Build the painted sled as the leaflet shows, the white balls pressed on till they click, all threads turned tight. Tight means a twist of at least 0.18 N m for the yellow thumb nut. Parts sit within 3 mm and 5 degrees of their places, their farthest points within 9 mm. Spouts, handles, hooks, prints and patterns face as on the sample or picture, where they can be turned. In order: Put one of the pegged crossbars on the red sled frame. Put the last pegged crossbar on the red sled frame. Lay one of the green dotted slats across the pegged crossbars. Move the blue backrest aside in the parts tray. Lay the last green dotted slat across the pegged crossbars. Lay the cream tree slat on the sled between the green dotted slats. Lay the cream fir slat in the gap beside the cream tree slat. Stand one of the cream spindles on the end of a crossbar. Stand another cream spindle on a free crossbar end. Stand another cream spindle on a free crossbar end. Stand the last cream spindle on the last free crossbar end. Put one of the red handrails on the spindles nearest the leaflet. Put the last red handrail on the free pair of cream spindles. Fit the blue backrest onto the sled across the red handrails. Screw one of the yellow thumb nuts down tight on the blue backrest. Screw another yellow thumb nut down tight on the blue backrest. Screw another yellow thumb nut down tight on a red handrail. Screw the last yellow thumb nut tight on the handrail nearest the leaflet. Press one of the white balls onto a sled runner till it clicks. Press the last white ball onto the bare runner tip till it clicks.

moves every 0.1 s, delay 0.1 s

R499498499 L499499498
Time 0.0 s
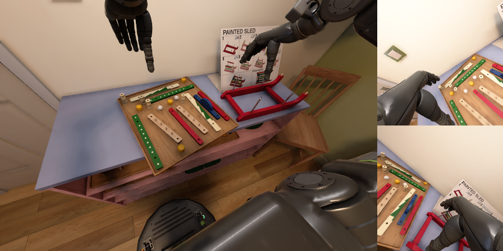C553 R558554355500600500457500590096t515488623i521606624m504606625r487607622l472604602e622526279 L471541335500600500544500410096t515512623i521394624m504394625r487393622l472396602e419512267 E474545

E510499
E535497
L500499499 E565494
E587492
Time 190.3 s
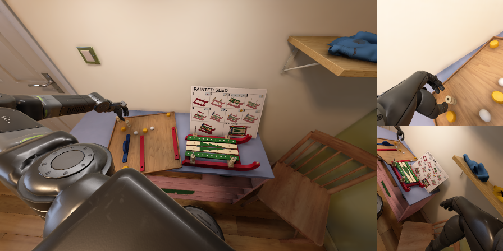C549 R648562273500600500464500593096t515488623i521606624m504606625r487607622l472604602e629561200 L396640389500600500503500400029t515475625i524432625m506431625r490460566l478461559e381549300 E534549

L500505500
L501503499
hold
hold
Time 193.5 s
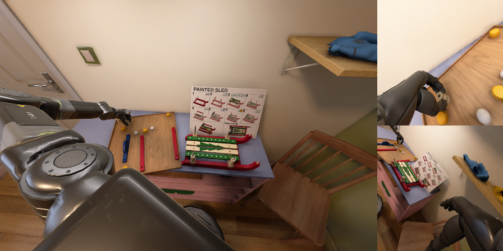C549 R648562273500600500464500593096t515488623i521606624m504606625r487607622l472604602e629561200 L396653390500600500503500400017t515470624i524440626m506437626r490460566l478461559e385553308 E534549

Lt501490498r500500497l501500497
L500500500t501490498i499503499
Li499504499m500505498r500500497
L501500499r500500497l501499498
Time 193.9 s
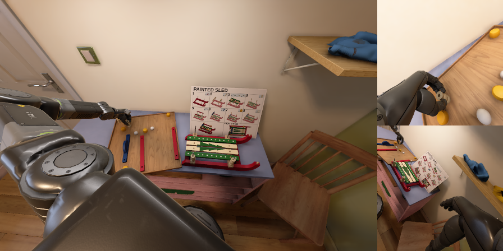C549 R648562273500600500464500593096t515488623i521606624m504606625r487607622l472604602e629561200 L396653390500600500503500400014t515468624i524439625m507438626r490460563l479461557e385553308 E534549

Lt500491498m500506498l501499498
Lt500490497r500500497l500500498
Lr500500497l500500498
L502499500m499506498l500500498
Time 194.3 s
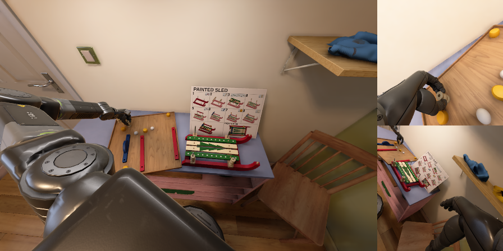C549 R648562273500600500464500593096t515488623i521606624m504606625r487607622l472604602e629561201 L396653390500600500503500400014t515468625i524440625m507438625r490460561l479460555e385553308 E534549

L511496500i499505498r500499497l500499498
L523493500500501500500t501489497l500499498
L537488499500503500500
L547485498500505500500r499499499l500499499
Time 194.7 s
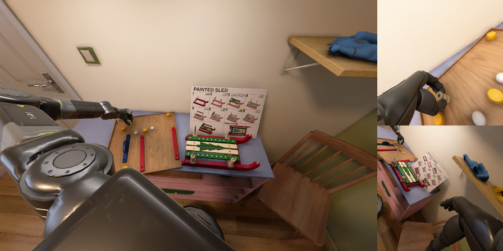C549 R648562273500600500464500593096t515488623i521606624m504606625r487607622l472604602e629561200 L401652390500600500502500400014t515468624i524440625m506438626r490459557l479459552e385553308 E534549

L556482499500506500500
L562481499500506500500r499498499
L565481499500507500500t501488496m500507497
L565481499500507500500
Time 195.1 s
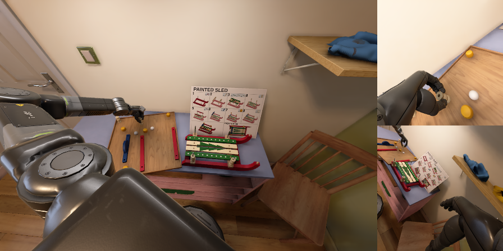C549 R648562273500600500464500593096t515488623i521606624m504606625r487607622l472604602e629561201 L423645390500600500495500400014t515468624i524440625m506438626r490458556l478458551e386553310 E534549

L564481498500507500500
L563480497500508500500t500488497
L564480495500509500500e519502524
L563481493500508500500e523500525
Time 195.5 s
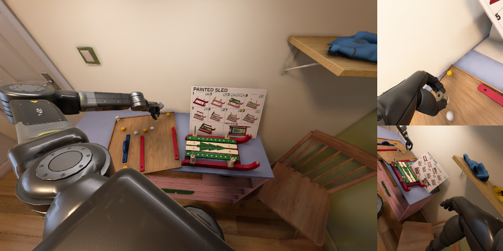C549 R648562273500600500464500593096t515488623i521606624m504606625r487607622l472604602e629561200 L449637389500600500484500401014t515467624i524440625m506438625r490457556l478458551e392555317 E534549

L564480491500508499500
L562482488500508500500
L562480486500509500500
L561480485500509500500
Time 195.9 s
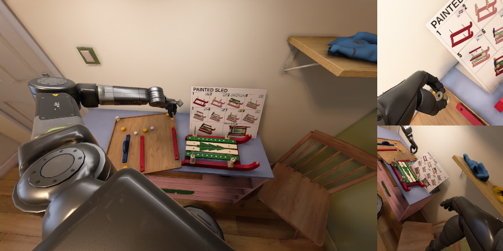C549 R648562273500600500464500593096t515488623i521606624m504606625r487607622l472604602e628561200 L476630386500600500472500404014t515467625i524440625m506438625r490457556l478458551e402556328 E534549

L561481482500509499500e537495524
L561481480500508499500e540495523
L560481478500508500500e542497521
L559481477500508500500e545497519
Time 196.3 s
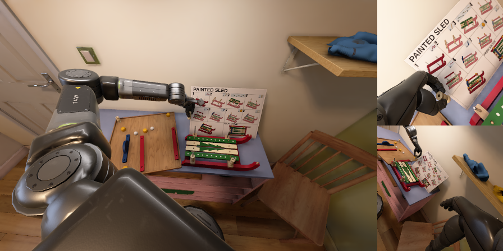C549 R648562273500600500464500593096t515488623i521606624m504606625r487607622l472604602e628561200 L501622379500600500461500408014t515467625i524440625m506438625r490457556l478458551e416555337 E534549

L558481477500507500500e544495516
L558481476500507499500e549493514
L558483475500507499500
L557487475500507500500
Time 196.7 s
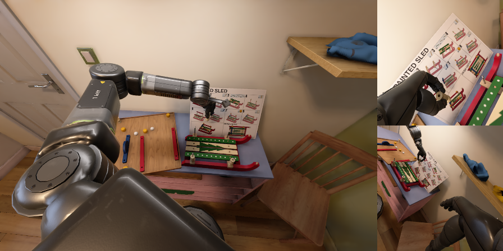C549 R648563273500600500464500593096t515488623i521606624m504606625r487607622l472604602e628561200 L527615369500600500451500413014t515467625i524440625m506438625r490457556l478458551e435553345 E534549

L556492476500506500500
L550503479500505500500e549502501
L534515486500503499500
L516522493
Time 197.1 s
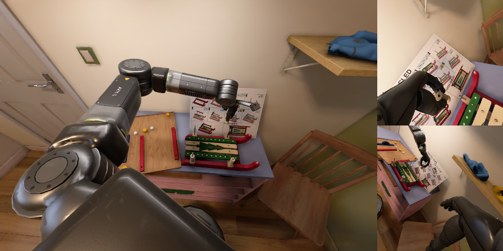C549 R648562273500600500464500593096t515488623i521606624m504606625r487607622l472604602e628561200 L550612360500600500443500418014t515467625i524440625m506438625r490457556l478458551e457552347 E534549

L503520498
L499513499
L498506499
L498503500
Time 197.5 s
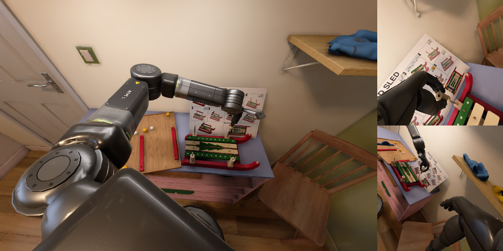C549 R647561273500600500464500593096t515488623i521606624m504606625r487607622l472604602e628561200 L554619358500600500443500418014t515467625i524440625m506438625r490457556l478458551e461556346 E534549

hold
hold
hold
hold
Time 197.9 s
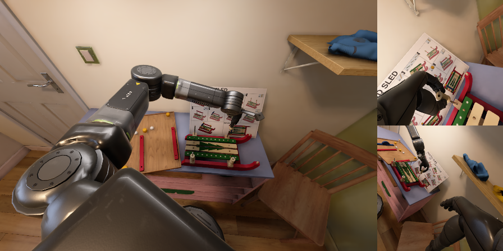C549 R648562273500600500464500593096t515488623i521606624m504606625r487607622l472604602e628561200 L554620358501600500443500418014t515467625i524440625m506438625r490457556l478458551e461557346 E534549

hold
hold
L497499499
hold
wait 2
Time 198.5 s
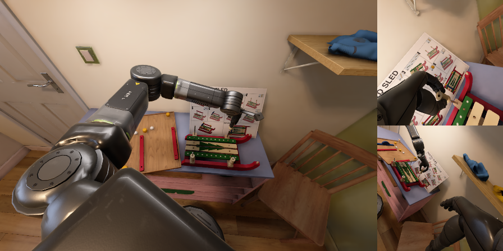C549 R648562273500600500464500593096t515488623i521606624m504606625r487607622l472604602e628561200 L554620358501600500443500418014t515467625i524440625m506438625r490457556l478458551e461557347 E534549

L497501500500501500500
L496503499500501499500
L496503499
L498502499
L499502500
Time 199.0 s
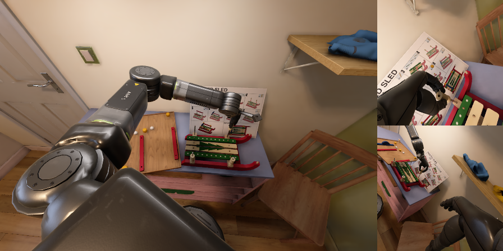C549 R648562273500600500464500593096t515488623i521606624m504606625r487607622l472604602e628561200 L553622358501600500442501419014t515467625i524440625m506438625r490457556l478458551e460558347 E534549

L499502500
L499502500
L499502500
L498503500
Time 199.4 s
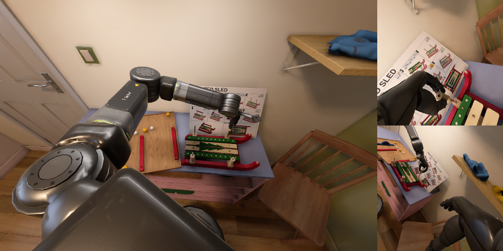C549 R648562273500600500464500593096t515488623i521606624m504606625r487607622l472604602e628561200 L553623358501600500442501419014t515467625i524440625m506438625r490457556l478458551e460558347 E534549

L498504500
L498503500
hold
hold
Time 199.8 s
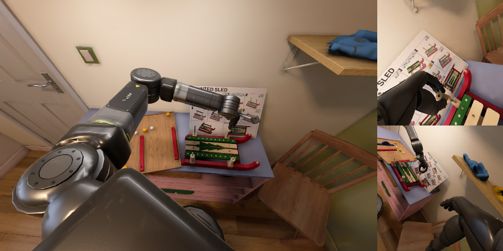C549 R648562273500600500464500593096t515488623i521606624m504606625r487607622l472604602e628561200 L553625358501600500442501419014t515467625i524440625m506438625r490457556l478458551e460559346 E534549

hold
L499509499
L499518499e504508498
L498527500e503511498
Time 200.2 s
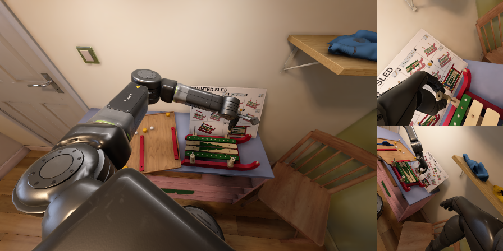C549 R648562273500600500464500593096t515488623i521606624m504606625r487607622l472604602e628561201 L553627358501600500442501419013t515467625i524440625m506438625r490457556l478458551e460560346 E534549

L498529500e505515497
L498528499e505517497
L499519500t499489497e503511498
L498510500e502505499
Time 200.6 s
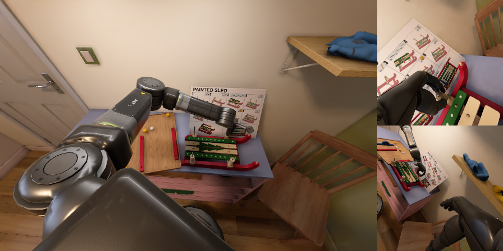C549 R648563273500600500464500593096t515488623i521606624m504606625r487607622l472604602e628561200 L553639358501600500442500419013t515467625i524440625m506438625r490457556l478458551e462566345 E534549

hold
hold
hold
hold
Lt500494499i500502500m500504499
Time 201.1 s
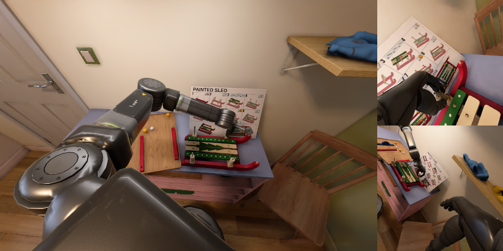C549 R648562273500600500464500593096t515488623i521606624m504606625r487607622l472604602e628561200 L553641358501600500442501419013t515467625i524440625m506438625r490457556l478458551e462567345 E534549

Lt501500500i500501500m500501500
L498499499t500501500i500499500m500499500
Lt500502500i500498500m500498500
L499499499t499502500i500497500m500498500
L499498500t500503500i500497500m500497500
L499498500t500506500i500494500m500494500r500501504l500501503
Lm500496500
Lt500503500r500502507l501502506
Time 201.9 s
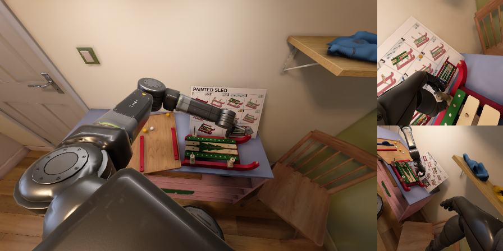C549 R648562273500600500464500593096t515488623i521606624m504606625r487607622l472604602e628561200 L553641358501600500442501419023t515472625i524435625m506433626r490457557l478459551e462567345 E534549

L499497500
L498487500r500499503l500500503
L496474500r500500502l500500502
L487462502501498500500r500500502l500500502
